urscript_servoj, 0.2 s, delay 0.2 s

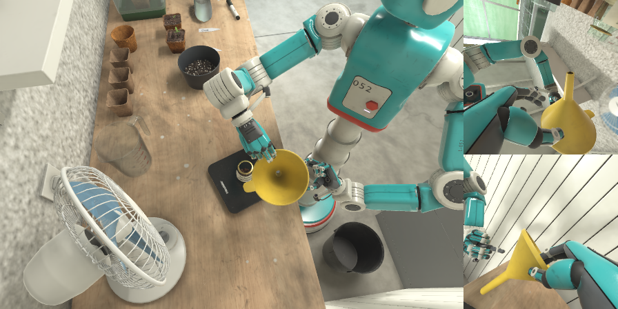R joints 60 32 -19 88 91 -91 -17, 382 -95 251, -10 40 -91, 50 81 30, 0, tips 10 27 82, 15 36 83, 4 36 82, -6 27 37, -14 28 34. L joints 52 35 -94 89 -133 -62 100, 343 -15 168, 79 -43 44, 60 70 -39, 40, tips 10 -6 82, 15 -56 83, 4 -56 83, -6 -27 44, -14 -26 40. Torso joints 437. Camera 621 9 738, -35 -30 -89, -60 80 -3
servoj([1.0519, 0.5499, -0.3291, 1.5310, 1.5806, -1.5919, -0.2915]) # right
rq_move(255) # right
set_thumb([0.010, 0.027, 0.082]) # right
set_index([0.015, 0.036, 0.083]) # right
set_middle([0.004, 0.036, 0.082]) # right
set_ring([-0.006, 0.027, 0.037]) # right
set_little([-0.014, 0.028, 0.034]) # right
servoj([0.9054, 0.6108, -1.6329, 1.5584, -2.3150, -1.0768, 1.7485]) # left
rq_move(93) # left
set_thumb([0.010, -0.006, 0.082]) # left
set_index([0.015, -0.056, 0.083]) # left
set_middle([0.004, -0.056, 0.083]) # left
set_ring([-0.006, -0.027, 0.044]) # left
set_little([-0.014, -0.026, 0.040]) # left
set_torso([0.437])

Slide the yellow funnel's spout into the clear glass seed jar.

servoj([0.7438, 0.6968, -0.0611, 1.6535, 1.7293, -1.4951, -0.5808]) # right
set_thumb([0.011, 0.037, 0.078]) # right
set_index([0.014, 0.032, 0.081]) # right
set_middle([0.003, 0.031, 0.081]) # right
set_ring([-0.006, 0.027, 0.038]) # right
set_little([-0.014, 0.027, 0.035]) # right
servoj([0.8835, 0.7257, -1.6082, 1.6331, -2.2485, -1.1592, 1.8468]) # left
rq_move(91) # left
set_thumb([0.010, -0.005, 0.082]) # left
set_little([-0.014, -0.026, 0.039]) # left
